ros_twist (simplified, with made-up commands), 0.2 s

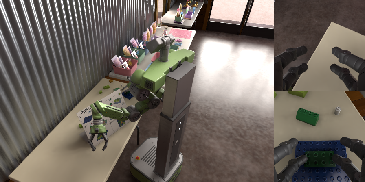R 514 -140 54, 64 0 -77, -1 -100 0, 76, tips 18 -46 147, 18 46 147, -18 32 147, -18 -32 147. L 74 606 227, -45 46 -77, 71 71 0, 43, tips 18 30 146, 18 -30 147, -18 -30 147, -18 30 147. Base. Camera -607 1069 1279, 50 -62 -60, -77 -64 1

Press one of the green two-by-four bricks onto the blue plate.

right_twist: {linear: {x: 0.002, y: 0.003, z: 0.000}, angular: {x: 0.00, y: 0.00, z: 0.00}}
right_gripper: {position: 0.076}
right_thumb: {thumb_x: 0.000, thumb_y: 0.000, thumb_z: 0.000}
right_index: {index_x: 0.000, index_y: 0.000, index_z: 0.000}
right_middle: {middle_x: 0.000, middle_y: -0.020, middle_z: -0.008}
right_ring: {ring_x: 0.000, ring_y: 0.019, ring_z: -0.008}
left_twist: {linear: {x: 0.000, y: 0.000, z: 0.000}, angular: {x: 0.00, y: 0.00, z: 0.00}}
left_gripper: {position: 0.043}
left_thumb: {thumb_x: 0.000, thumb_y: 0.000, thumb_z: 0.000}
left_index: {index_x: 0.000, index_y: 0.000, index_z: 0.000}
left_middle: {middle_x: 0.000, middle_y: 0.000, middle_z: 0.000}
left_ring: {ring_x: 0.000, ring_y: 0.000, ring_z: 0.000}
cmd_vel: {linear: {x: 0.000, y: 0.000}, angular: {z: 0.00}}
